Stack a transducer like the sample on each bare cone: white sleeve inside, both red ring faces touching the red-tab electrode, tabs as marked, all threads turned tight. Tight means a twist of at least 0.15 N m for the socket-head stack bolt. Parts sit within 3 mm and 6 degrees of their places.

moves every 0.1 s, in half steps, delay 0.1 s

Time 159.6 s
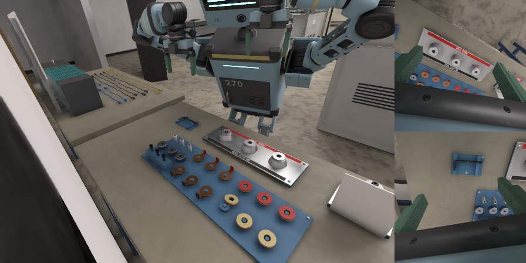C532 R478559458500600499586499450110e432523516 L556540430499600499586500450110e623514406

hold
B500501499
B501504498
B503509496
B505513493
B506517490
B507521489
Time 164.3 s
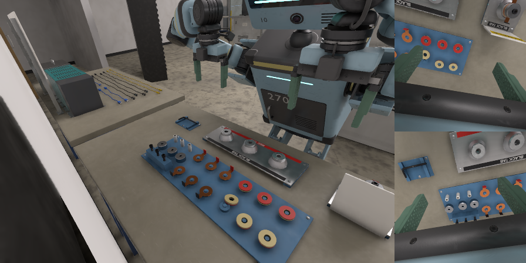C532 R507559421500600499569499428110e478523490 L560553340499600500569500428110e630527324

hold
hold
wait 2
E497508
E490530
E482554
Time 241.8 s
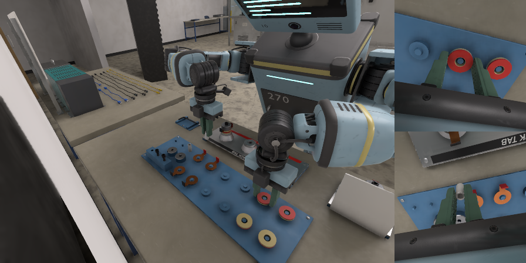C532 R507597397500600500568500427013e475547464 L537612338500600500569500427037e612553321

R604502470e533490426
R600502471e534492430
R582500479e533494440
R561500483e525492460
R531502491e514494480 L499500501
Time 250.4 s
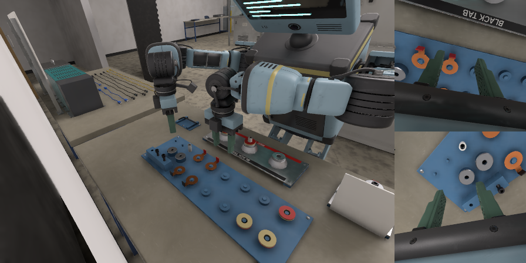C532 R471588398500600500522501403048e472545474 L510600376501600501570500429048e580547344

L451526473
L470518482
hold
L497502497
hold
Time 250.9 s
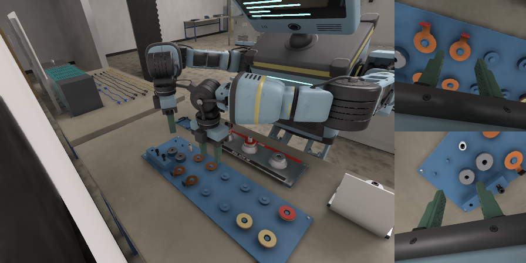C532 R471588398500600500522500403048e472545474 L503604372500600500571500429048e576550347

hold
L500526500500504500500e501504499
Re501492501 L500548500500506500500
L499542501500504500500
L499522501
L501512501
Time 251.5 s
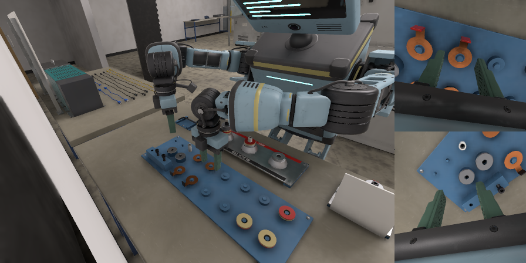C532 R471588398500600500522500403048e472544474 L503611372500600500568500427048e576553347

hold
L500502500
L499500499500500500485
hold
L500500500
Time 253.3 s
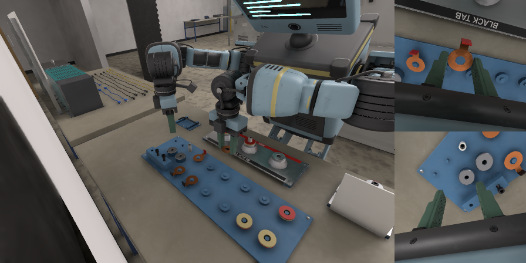C532 R471588398500600500522500403048e472544474 L522599380499600500569500428037e588544337

L576494531
L556498523
L531500514
hold
L500500500500498500500
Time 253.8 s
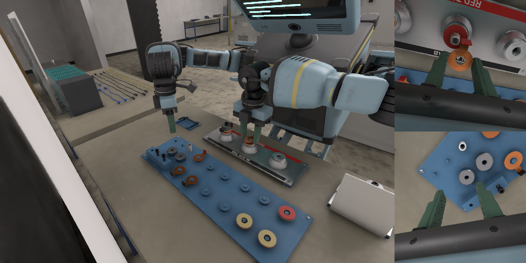C532 R471588398500600500522500403048e472544474 L537598387500600500569500428037e593543333

hold
hold
L504502510
L506502520
L506504525500502500500
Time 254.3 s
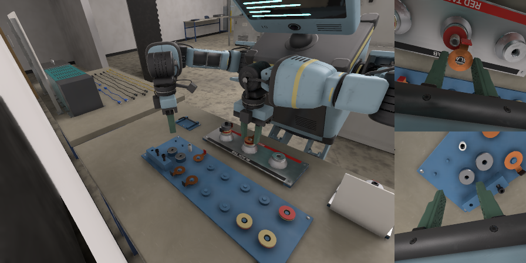C532 R471588398500600500522500403048e472544474 L538598388500600500570500428037e592542334

L506504523
L506504520
L503504514
L502504507
L501506501
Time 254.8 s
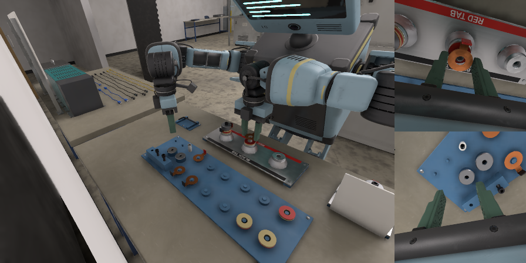C532 R471588398500600500522500403048e472544474 L539599393500600500569500428037e590543335

L500510500e499498501
L500512500
L500512500
L500516500
L500512500
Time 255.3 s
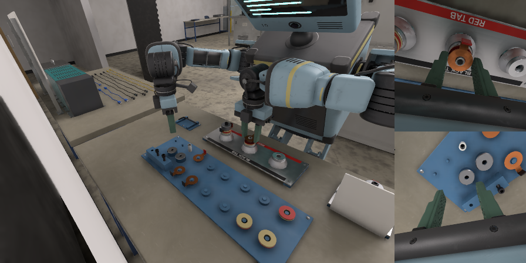C532 R471589398500600500522501403048e472544474 L539602393500600500569500428037e590543335

L500508500
L500504500
hold
hold
L500502500500500500511
hold
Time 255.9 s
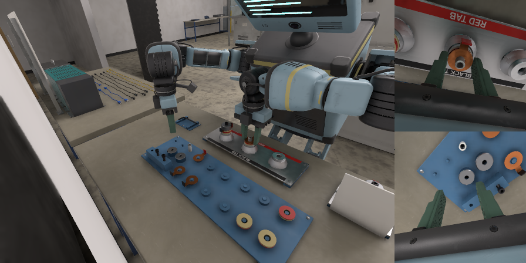C532 R471588398500600500522500403048e472544474 L539604393500600500569501428037e590544335

hold
hold
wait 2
R505506480 L500478497
R509514456 L497460489
R514530433 L489460456
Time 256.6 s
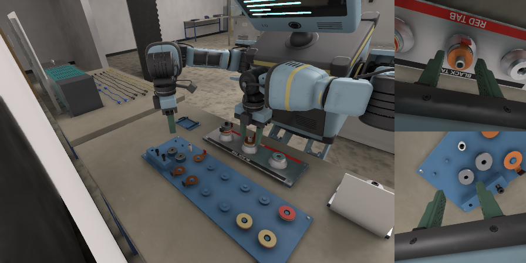C532 R472589395500600500522500403048e473544470 L539601393499600500569500428048e591542335

R517544422 L480474425
R520550416 L477488406
R518550420 L474500400e532506478
R514540433 L474508397
R512526450 L473510399
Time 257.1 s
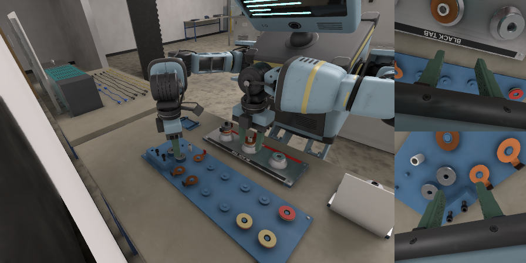C532 R476600376500600501522501403048e479549453 L534596373500600501569501428048e598543330

R505510472 L474512400
L474516400
L474518400
L473520399497502500500e499514499
R500500500 L474518400e494508503
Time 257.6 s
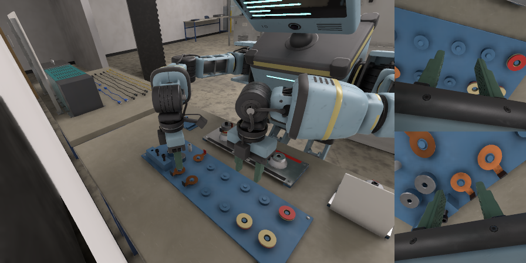C532 R477603370500600500522501402048e482552446 L526601343500600501569500428048e601549327

L476516407e489510506
L479510424
L485510444500500500500
L491502469
L497500492
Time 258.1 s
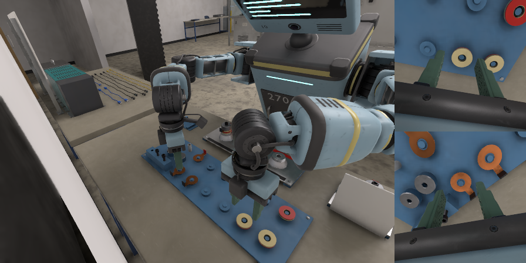C532 R477603370500600500522501402048e482552446 L521604322500600501568500427048e598551328

hold
hold
hold
hold
R500528500 L500520500
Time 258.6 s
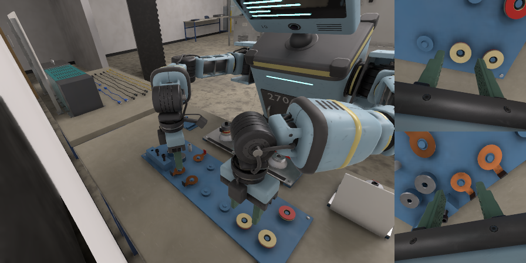C532 R477603370500600500522501402048e482552446 L521604322500600500568500427048e598551329

R500550497 L500538497
R499546499 L500540497
R499522499 L500526497
R501510501 L501516501
hold
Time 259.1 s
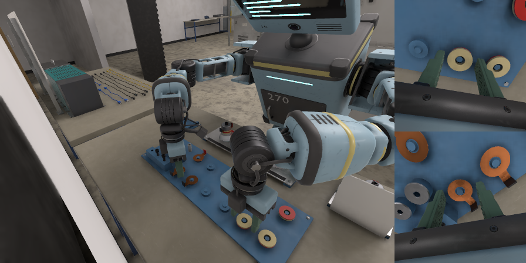C532 R477612369500600501522501402048e482556446 L521612322500600500568500427048e598556328

R500502500 L500502500
R499502499
R500502500499500499485 L500500500500500500484
R500500500
hold
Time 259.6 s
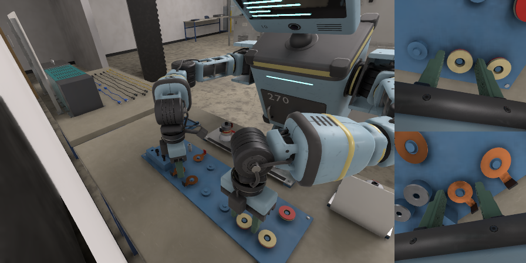C532 R477612369500600500522500402035e482556446 L521612322500600500568500427038e598556328

hold
hold
L500500500500500500494
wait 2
L499480501
L500460508
L506450534e510468498
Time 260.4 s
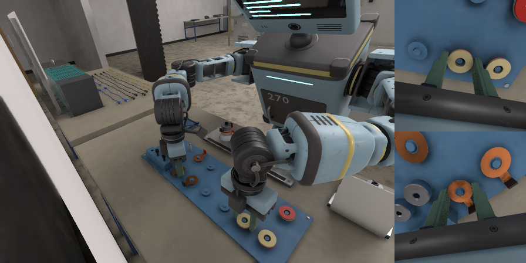C532 R477612369500600500522500402035e482556446 L521609322500600500568500427037e598554328

L514454561e518466495
L518464582e515474495
L519476593e510480498
L519482599
L520486600
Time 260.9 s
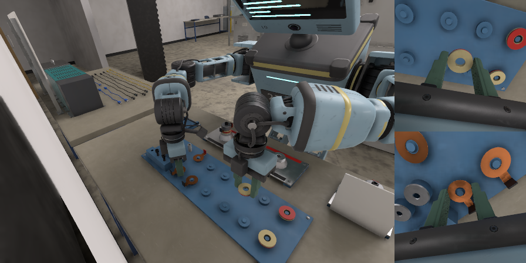C532 R477612369500600500522500402035e482556446 L525599342500600499568500427037e601547328

L523492600
L522494599
L520496600e479484516
L520496600
L519498599
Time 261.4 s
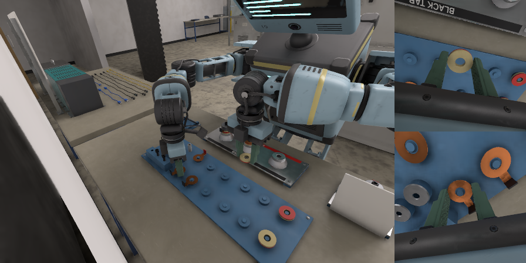C532 R477612369500600500522500402035e482557446 L531598369500600500568500427037e596544331

L519500593
L517500575
L512500554
L506500528
L502500510
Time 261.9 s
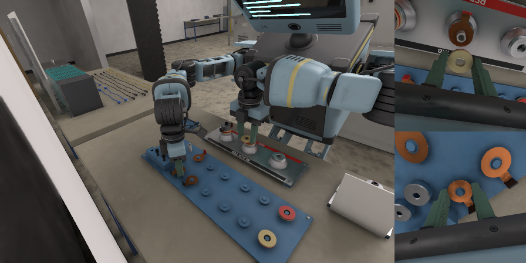C532 R477612369500600500522500402035e482556446 L535598389500600500568500427037e590542335

hold
hold
L506502506
L513502512
L516502515e501492501
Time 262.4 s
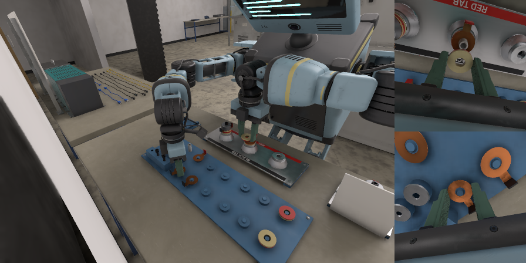C532 R477612369500600500522500402035e482556446 L536598391500600500568500427037e590543335

L517502514
L514504511
L509504508
L504506504
L501506501
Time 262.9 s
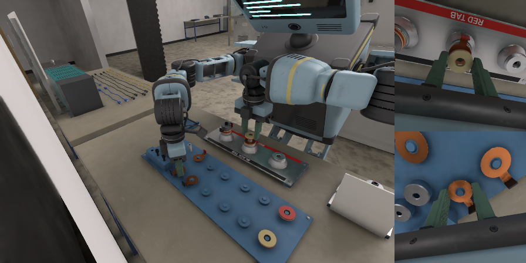C532 R477612369500600500522500402035e482556446 L539599393500600500568500427037e590542336

L500508500
L500510500
L500514500
L500516500
L500514500
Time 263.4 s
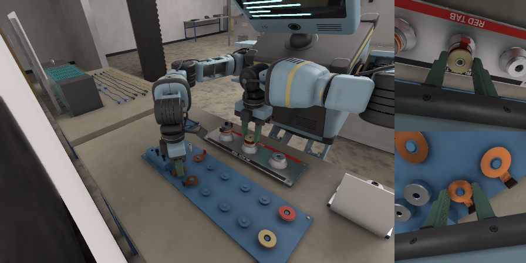C532 R477612369500600500522500402035e482556446 L539602393500600500568500427037e590544335

L500510500
hold
L500502500
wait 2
L500502500500500500511
hold
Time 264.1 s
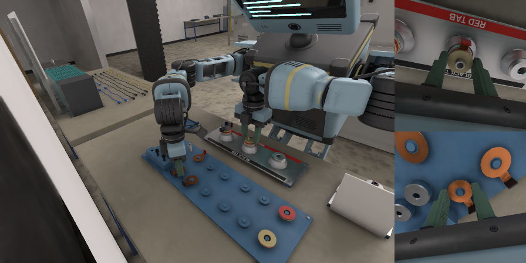C532 R477612369500600500522500402035e482556446 L539604393500600500568500427038e590544335

hold
hold
L501488499
L501466496
R501488501 L502454474
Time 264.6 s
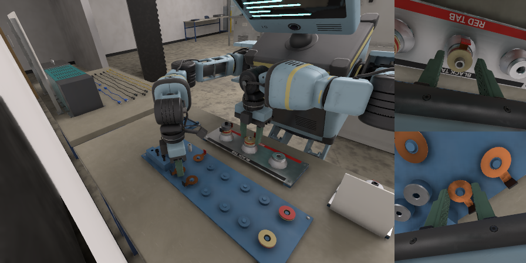C532 R477612369500600500522500402035e482557446 L539601393500600500568500427048e590543335

R504468501 L505458441
R520454505 L510472412e560488464
R547450518 L512490398e567502459
R574458530 L512504395e564514462
R588468535e491470524 L511512394
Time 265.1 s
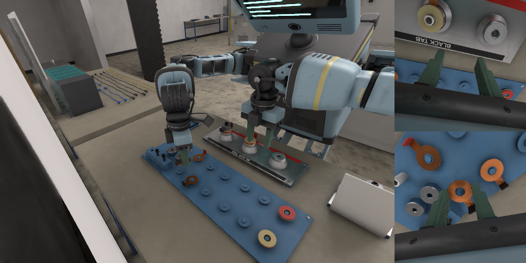C532 R486602373500600500522500403035e480551450 L542595370500600500568500427048e605542326

R595478539e493476519 L512516392
R598486539e496484513 L512518392
R600492541 L511520394
R600494541 L511522394
R598498539 L512524395
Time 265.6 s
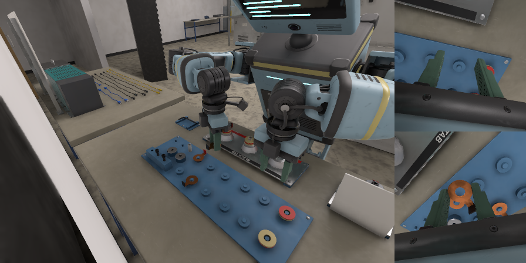C532 R513598384500600500522500403035e479546453 L545600341500600500568500427048e619548320

R597498538500498500500 L512522398
R587498534 L511518408
R567500529e512488484 L509512428e517504497
R541500518 L505508455
R517500508501500499500 L501502482
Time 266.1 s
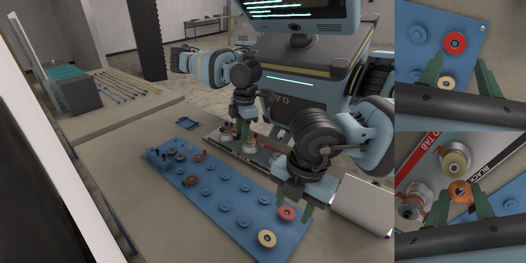C532 R533598392499600499523500403035e482543450 L548604320500600500568500427048e625551318

hold
hold
hold
hold
R510502501500492500500
R518504504500486500500
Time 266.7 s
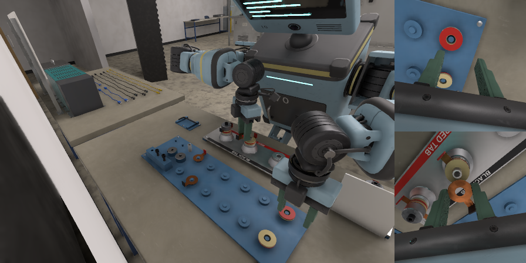C532 R533598392500600500524500403035e482544449 L548604319500600500568500427048e625551318

R521504504500482500500
R521504504500484500500
R517504503500490500500
R511504503
R507506501
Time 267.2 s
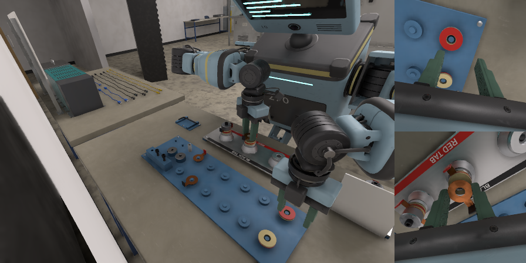C532 R538599393500600500535500406035e483544447 L548604319500600500568500427048e625551318

R503506500
R500508500
R500510500
R500510500
R500508500
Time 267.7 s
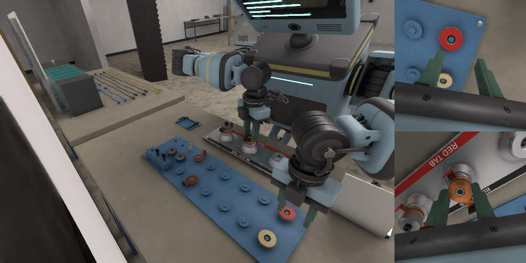C532 R539601393500600500536500407035e483546446 L548604319500600500568500427048e625551318

hold
R500502500
hold
hold
R500500500500500500513
hold
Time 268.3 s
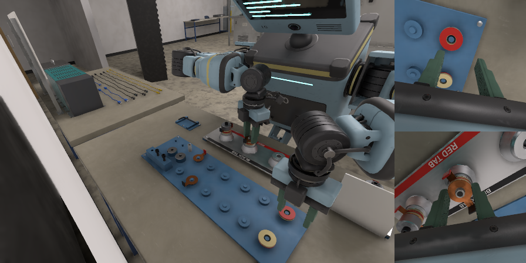C532 R539602393500600500536500407035e483546446 L548604319500600500568500427048e625551318

hold
hold
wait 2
R497480500
R489462500500502500500
R458462501500508500500
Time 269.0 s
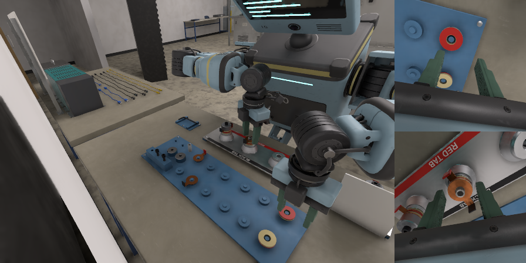C532 R538599393500600500536500407048e483544447 L548604319500600500568500427048e625551318

R426474501500514500500
R405488503500516500500e471498556
R398502502500516500497e474504553
R398510502500516500497e474514553
R398514502500516500500e480516544
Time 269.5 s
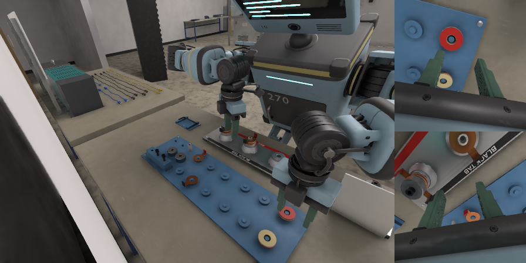C532 R516595393500600500523500403045e476545461 L548604319500600500568500427048e625551318

R397518503501516501500e482516541
R398518502501516501500e485516536
R400518503500516500500e488514530
R398520502499516501500
R401522502499516501500
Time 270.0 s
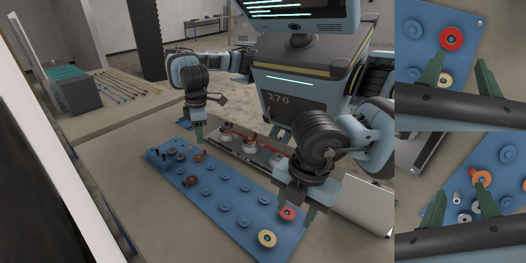C532 R489600394501600500508500400045e472549470 L548604319500600500568500427048e625551318

R407516502500516500500
R424512501501512501500
R443508501500508503500
R470504499499504501500
hold
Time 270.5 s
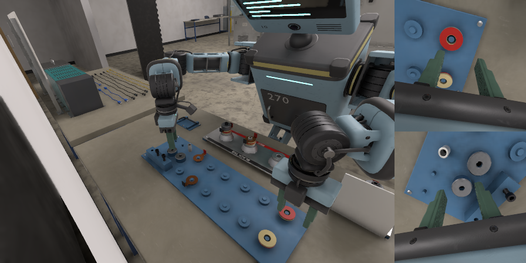C532 R468603395500600500497500400045e472552471 L548604319500600500568500427048e625551318

R500500500
hold
R500502500
R501520499
R501538499
R501544499
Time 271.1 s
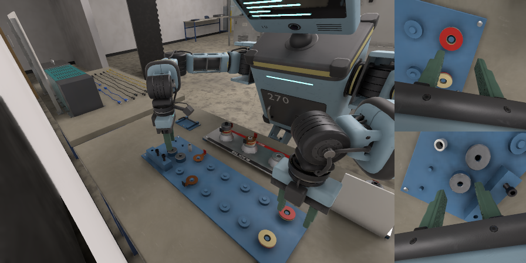C532 R468606395500600500497500400045e472554471 L548604319500600500568500427048e625551318

R500538500
R500524500
R500510500
hold
R500500500500500500484
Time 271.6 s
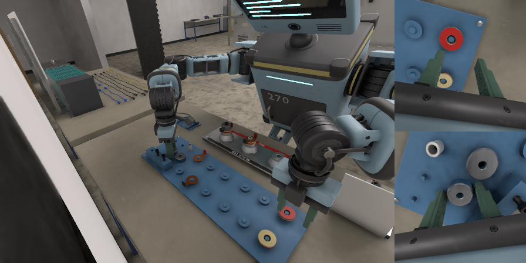C532 R468613394500600500497500400045e471556471 L548604319500600500568500427048e625551318

hold
hold
hold
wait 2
R500480500
R503458500
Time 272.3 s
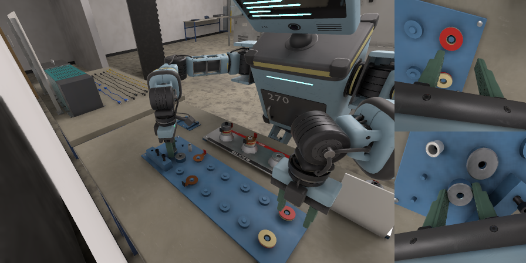C532 R468613395500600500497500400038e471556471 L548604319500600500568500427048e625551318

R513440498500492500500
R527436498500484500500e504464496
R555440495500476500500
R585450493500468500500
R602464493500466500500
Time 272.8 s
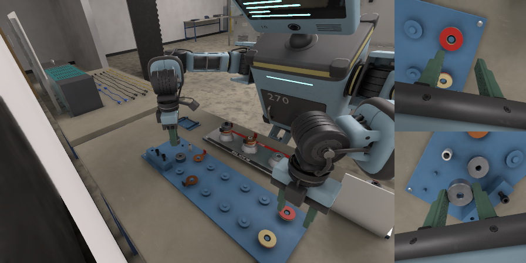C532 R477598394500600500511500401038e473548470 L548604319500600500568500427048e625551318

R606476491501466499500
R607484490501466499500
R609488491500466500500e516484460
R610494492500466500500e519484457
R609498491501466499500e520492453
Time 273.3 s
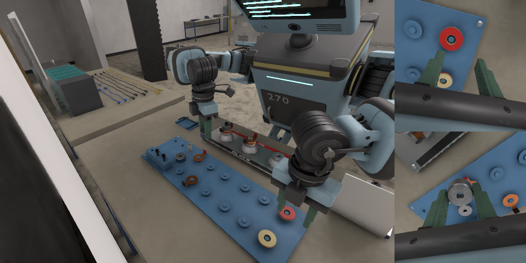C532 R506592391499600500542500409038e477544460 L548604319500600500568500427048e625551318

R607504492501466499500e524498446
R603506491499468499500e527498446
R585510493499474499500e526500453
R561510495501480499500e519502466 L500502500
R532504498
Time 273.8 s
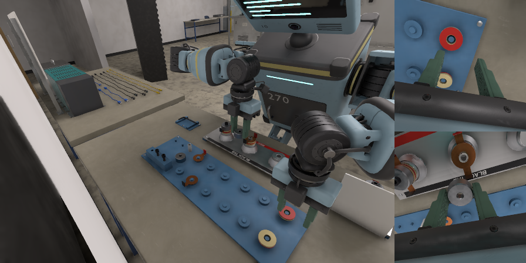C532 R532594389500600500566500425038e483544447 L548604319500600500568500427048e625551318

R508502500500496500500
hold
hold
R507502507
R514506511
